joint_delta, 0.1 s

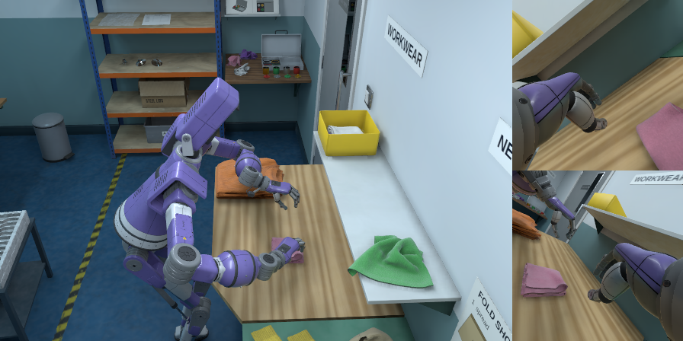R joints 71 89 -68 112 -6 25 77, 466 -260 953, 37 44 -82, 52 63 57, 33, tips 15 23 124, 21 71 125, 4 71 125, -13 72 122. L joints 82 35 -76 133 2 -90 75, 490 23 952, 43 -6 -90, -89 13 -44, 30, tips 15 -24 124, 21 -69 125, 4 -69 125, -13 -70 122. Torso joints 416. Base. Camera 265 -1465 2141, 4 83 -56, 100 -5 1

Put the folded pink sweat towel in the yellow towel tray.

R500500500500500500500501t500500500i500500500m501501501r500500500 L495487494495488489504508t500506500i500494500m500493500r500493500
